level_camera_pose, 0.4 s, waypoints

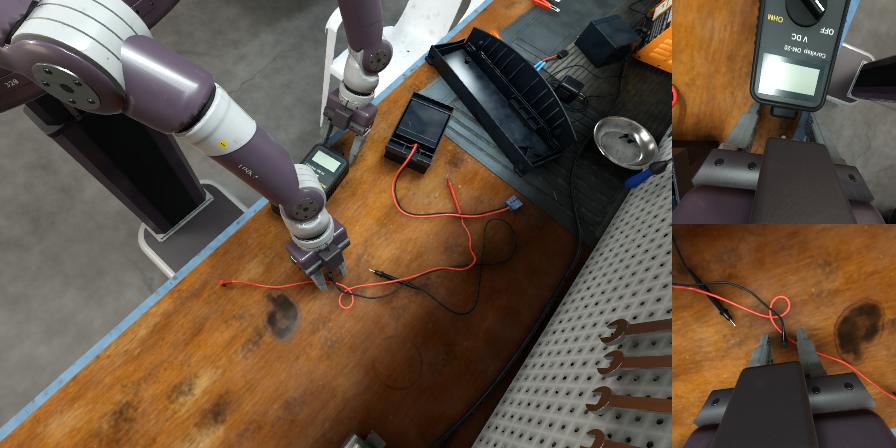R 28 660 175, 24 93 -28, -76 0 -65, 36. L 46 671 468, -19 94 -29, -84 0 54, 66. Camera 693, 6 92 39, 100 -6 0
R507665294524593472424500435036 L512668367481594471416500554066

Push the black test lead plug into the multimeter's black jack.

L511668367481594471416500554027
